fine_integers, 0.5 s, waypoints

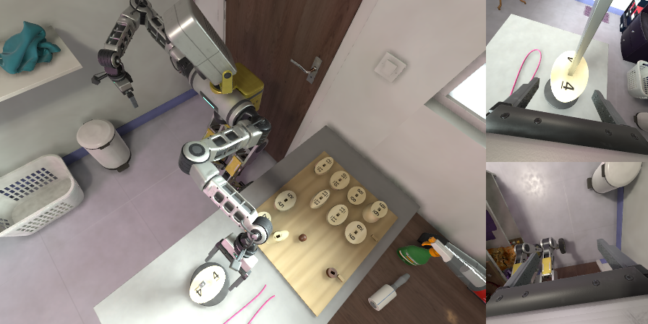R 327 -332 962, 0 0 -100, 0 -100 0, 110. L 465 517 1014, 70 3 -71, 4 -100 0, 100. Base. Camera 477 542 1827, -35 -30 -89, -75 66 8
32739,-33178,96178,-31415,1,1,11000,46476,51653,101422,-28854,-628,-11896,10048,0,0,0

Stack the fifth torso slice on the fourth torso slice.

32731,-33174,96182,-31415,0,-2,11000,36907,55063,99658,-26099,-7673,-10708,10048,22,1,0
